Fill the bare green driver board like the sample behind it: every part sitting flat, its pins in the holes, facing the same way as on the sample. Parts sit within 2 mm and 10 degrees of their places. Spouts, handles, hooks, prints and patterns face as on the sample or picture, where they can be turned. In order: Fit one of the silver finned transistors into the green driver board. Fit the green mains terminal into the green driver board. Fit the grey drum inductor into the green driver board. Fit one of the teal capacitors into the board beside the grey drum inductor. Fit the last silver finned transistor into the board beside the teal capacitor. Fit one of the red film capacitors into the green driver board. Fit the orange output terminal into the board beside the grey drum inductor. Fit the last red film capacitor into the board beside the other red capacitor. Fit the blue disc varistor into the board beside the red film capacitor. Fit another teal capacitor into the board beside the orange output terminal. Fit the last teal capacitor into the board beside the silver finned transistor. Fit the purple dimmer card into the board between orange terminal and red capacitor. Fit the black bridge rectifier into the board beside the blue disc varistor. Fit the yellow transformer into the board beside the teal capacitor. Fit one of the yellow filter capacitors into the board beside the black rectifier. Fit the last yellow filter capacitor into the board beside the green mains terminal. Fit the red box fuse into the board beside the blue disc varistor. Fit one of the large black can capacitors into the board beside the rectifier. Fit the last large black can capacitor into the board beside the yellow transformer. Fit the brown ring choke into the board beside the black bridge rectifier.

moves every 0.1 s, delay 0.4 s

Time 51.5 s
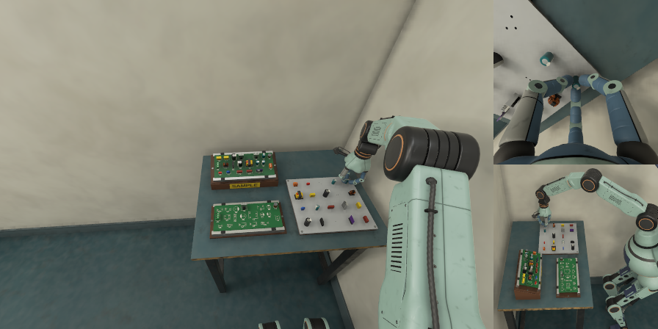C547 R609665386500600501595500532012t500487646i512507647m487507646e580562314

Ri489494494m510494494
Rm509495495
hold
hold
R500499500
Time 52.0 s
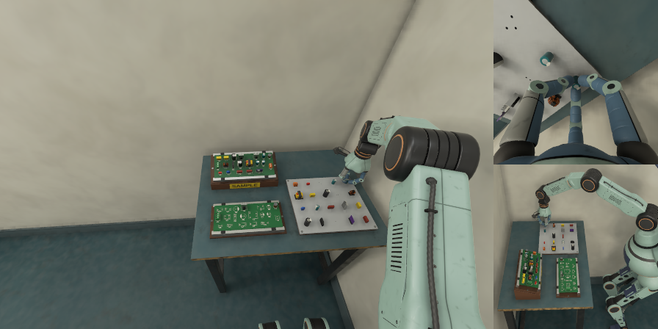C547 R609665386500600501595500532009t500488646i511506646m489507646e580562314

R500496500
R499490500
R497482499500499500500
R490477496500495500500
R481475493500490500500
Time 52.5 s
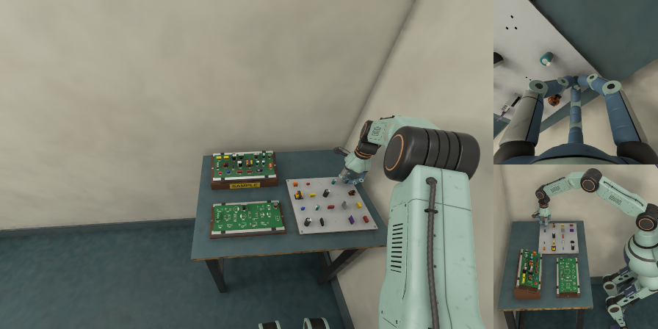C547 R609665386500600501595500532009t500488646i511506646m489506646e580562314

R469477489500484500500
R458485485500479500500
R451492482499475500500
R447497480499472501500
R445500479499471501500
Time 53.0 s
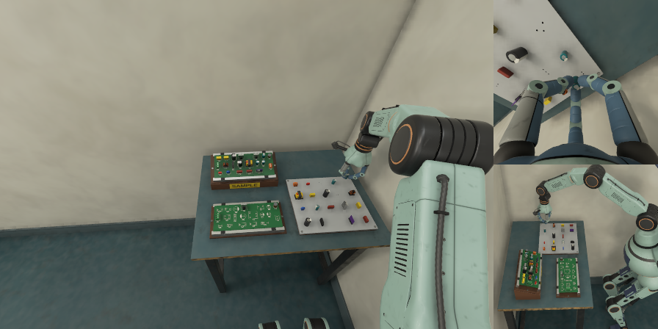C547 R603654384500600501591500542009t500488646i511506646m489506646e577554311

R446500479500472500500
R446500480500472500500
R446500480499472501500
R445500480499471501500
R446500479499472501500
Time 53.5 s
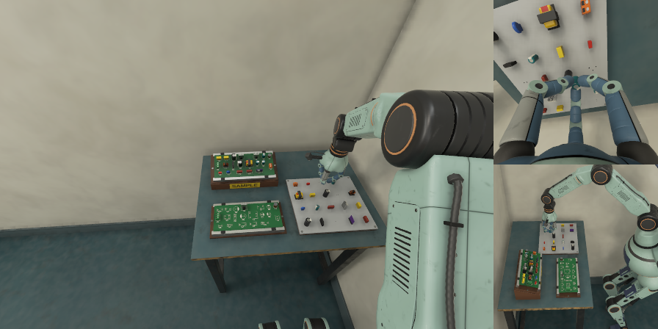C547 R578651374499600501563500578009t500488646i511506646m489506646e564539304

R446500480500472501500
R447500480500472501500
R453503482499475500500
R460508485499479500500
R471513490500485501500
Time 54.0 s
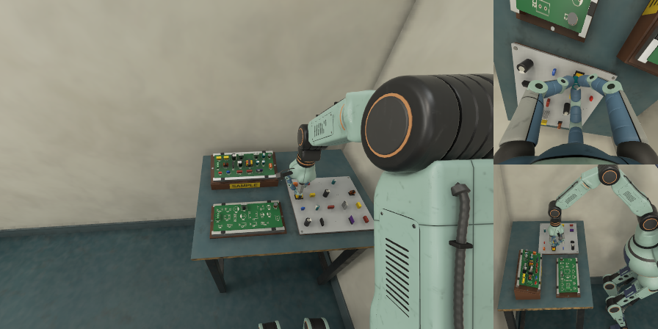C547 R545651362499600500508500600009t500488646i511506646m489506646e551532297

R482516493500491501500
R492514497500496501500
R497509499
R500504500
hold
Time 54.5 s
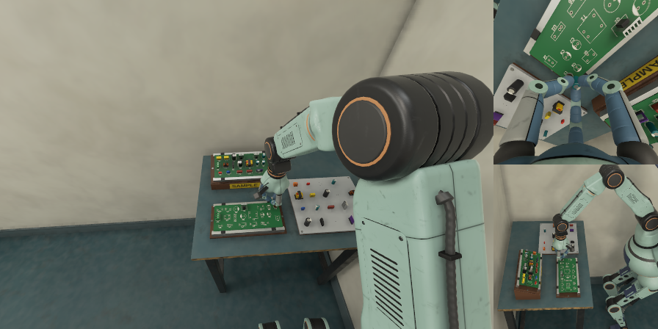C547 R523655354499600500469500595009t500488646i511506646m489506646e541531294

R500500500
hold
hold
hold
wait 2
R500502500
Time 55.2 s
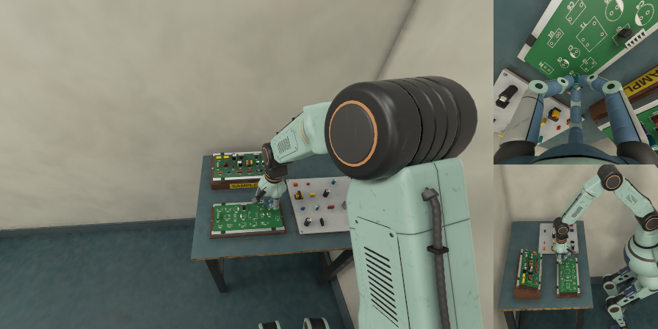C547 R522659353499600500467500595009t500488646i511506646m489506646e540532296

R500503499
R500503499500501499500
R500503499
R501503500
R501503501
R500503501
R500503500
R500504500
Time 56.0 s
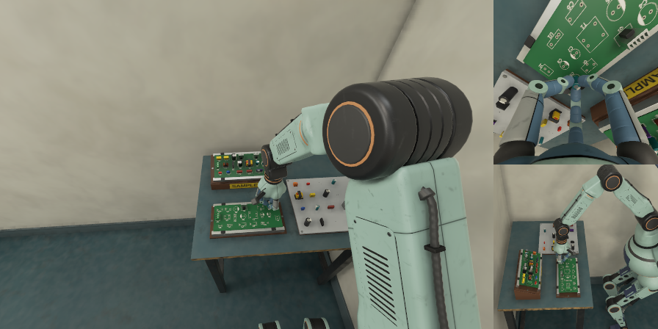C547 R522660353499600500468500595009t500488646i511506646m489506646e539533297

R500504500
hold
hold
R500504500
hold
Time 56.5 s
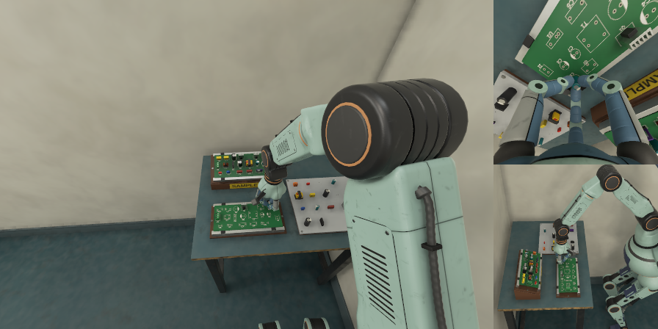C547 R522661353499600500468500595008t500488645i510506646m489506645e539534297

hold
hold
hold
Rt500504499i495497498m505497498
Rt500499500i499500500m501500500
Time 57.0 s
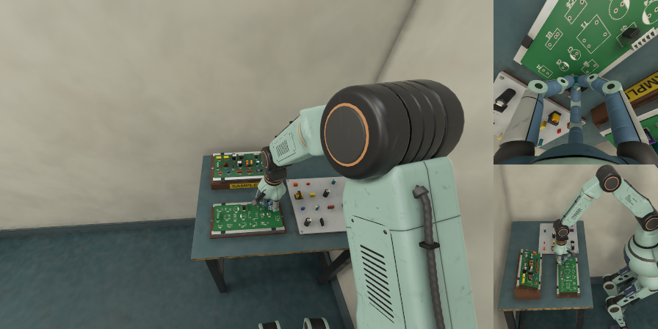C547 R522662353500600500468500595009t500488645i511506646m489506645e539534297

Rt500498500i502501500m498501500
Rt500496500i504502500m496502500
Rt500494500i505503500m495503500
Ri505503500m495503500
Rm497502500
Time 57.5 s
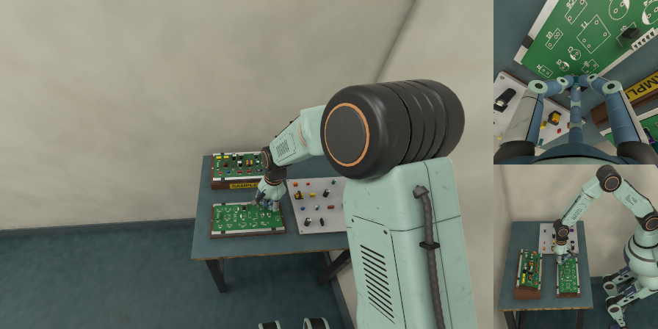C547 R522661353500600500468500595011t500487646i511506646m488507646e539534298

Rt500498500
R500499500m500500501
R500497500
R500493500
R501488500
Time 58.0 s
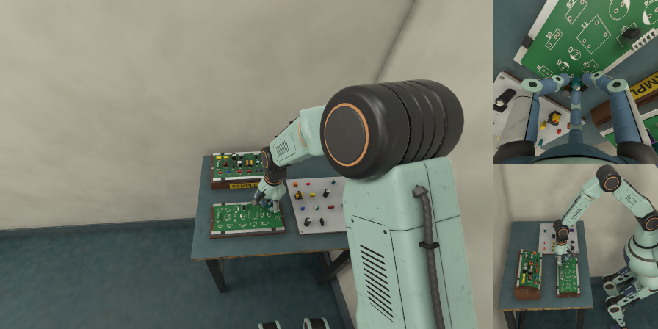C547 R522662353500600500468500595023t500481646i517510646m483510646e539534298

R505487500
R512491500500501500500
R523495500500503500500
R535498501500504500500
R545500501500504500500
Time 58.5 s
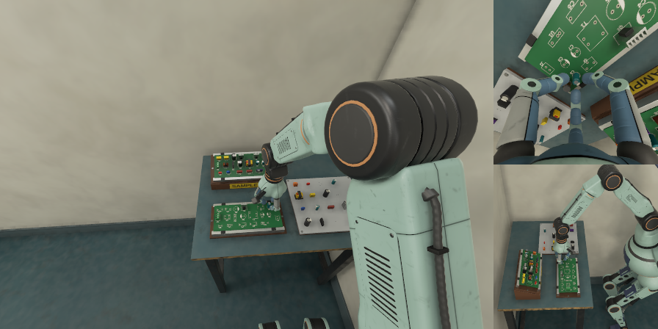C547 R523658353499600500468500595024t500480646i518510646m483510647e540532296

R552500501500505500500
R555500501500505500500
R556500501500505500500
R556500501500505499500
R556500501500506499500
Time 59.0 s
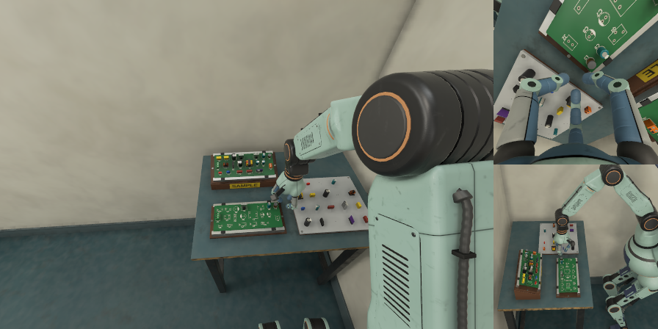C547 R537656353499600500473500596024t500480646i518510646m483510647e546530294

R556500501500506499500
R555500501500505499500
R552501501500505499500
R544503500500504499500
R534505500500503499500
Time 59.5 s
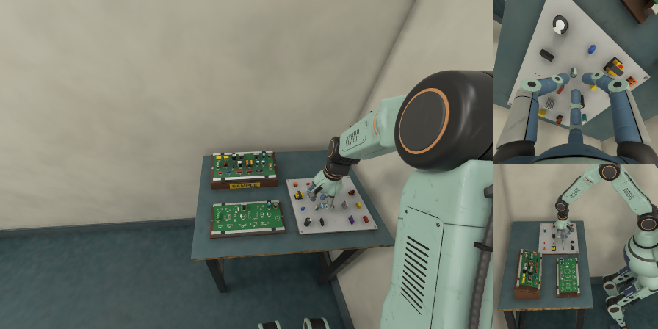C547 R571656354499600500484499599024t500480646i518510646m483510647e559530295

R522506500500502500500
R512506500
R505504500500501499500
R501502501
hold
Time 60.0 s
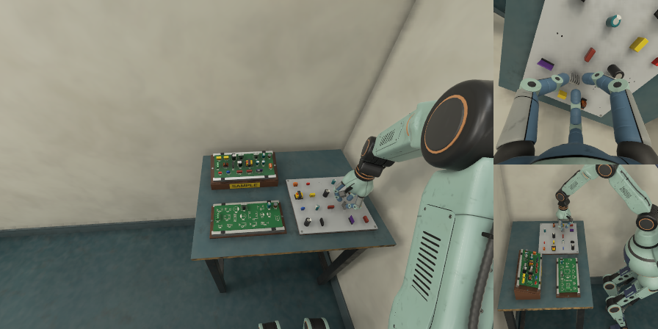C547 R594657354499600501491499600024t500480646i518510646m483510647e570534296

hold
hold
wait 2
R500504500
R500508499
R500511499500501500500
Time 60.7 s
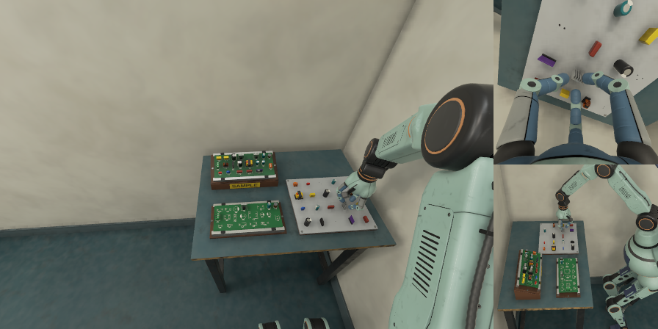C547 R597659354500600500493500600024t500480646i518510646m483510647e572535298

R500513500
R500512500
R500509500
R500505500
hold
hold
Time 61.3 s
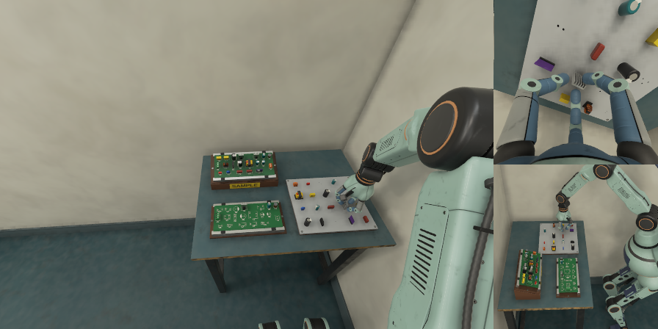C547 R597664354500600500494500600024t500480646i518510646m483510647e573537300

R500500500t500504501i496498501m505497500
hold
Rt500504500i496498500m505497500
Rt500506500i494497500m505497500
Rt500506500i498499500m501500500
Rt500503500i499499499
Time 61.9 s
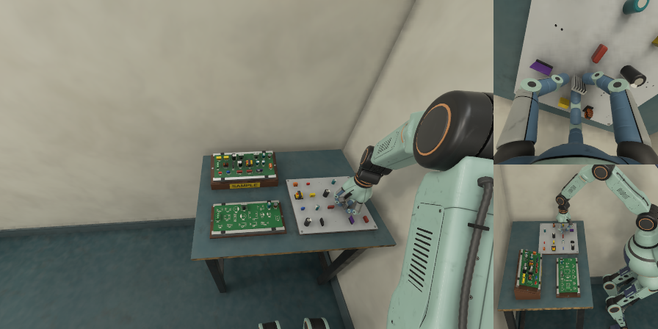C547 R597666354500600500494500600023t500480646i517510647m483509647e574539301

Rt500503498i493496496m507497496
Rt500505497i489494494m512493494
Rt500507495i486493492m514492492
Ri487494493m513493493
hold
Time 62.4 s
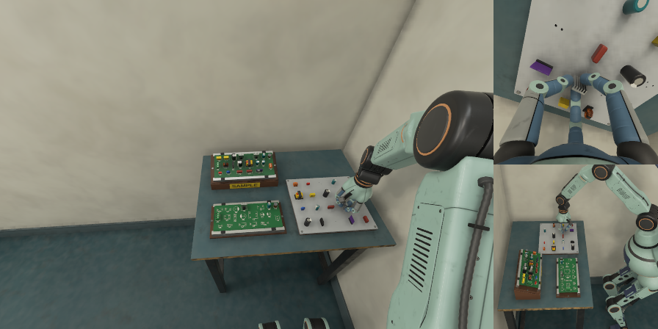C547 R597666354500600500494499600014t500487647i514508648m486508648e574539301

Ri487495494
Rm513495493
R500498500t500506497
R500495500
R498488500500501500500
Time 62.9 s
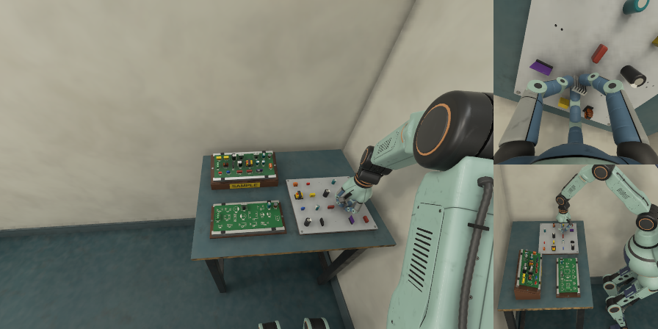C547 R597666354500600500494500600011t500488645i513506646m488506647e574539301

R495480500500502500500
R487475500500507500500
R477475499500512501500
R465481499500518500500i486496493
R455488499500524500500
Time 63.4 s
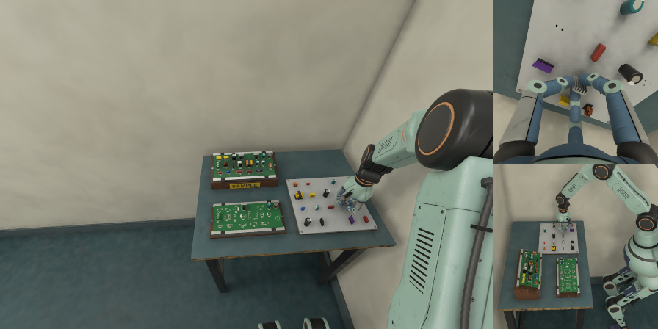C547 R597663354500600500494500600011t500488645i513507647m488506646e573537299

R448494499501528500500
R445498499501529500500
R443500500501530500500
R443500500501531501500
R443500499501531501500
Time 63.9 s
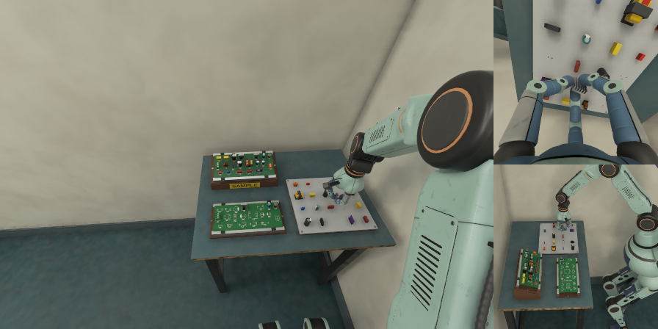C547 R582652354500600501522499598011t500488645i513507647m488506647e564529293

R444500499500530500500
R444500499500530500500
R445500499500530500500
R447500499501529500500
R451502500501527500500
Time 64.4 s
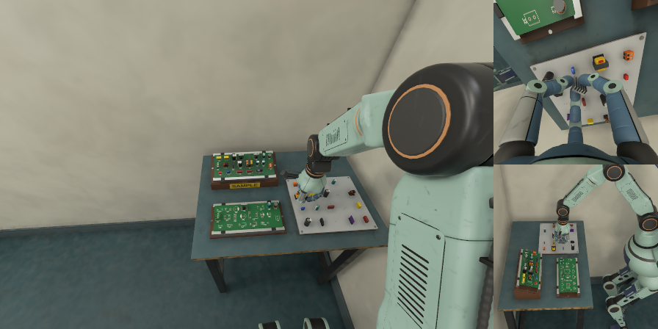C547 R551652354501600502571497570011t500488645i513507647m488506647e551527291

R461506500500522501500
R472511500500516501500
R484514499500509500500
R493515500500504500500
R498511500t500505498i486497493m514496493
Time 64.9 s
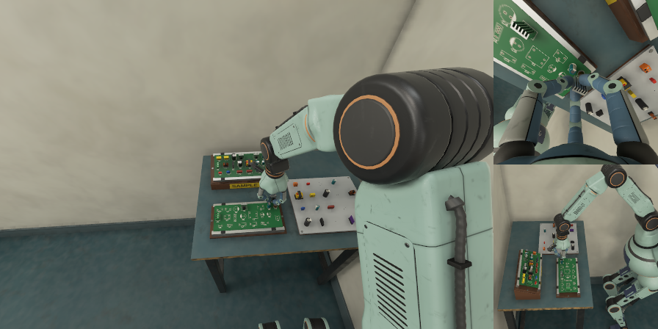C547 R524652353504600502596496528011t500488645i513507647m488506647e539529292

R500506500
hold
hold
hold
hold
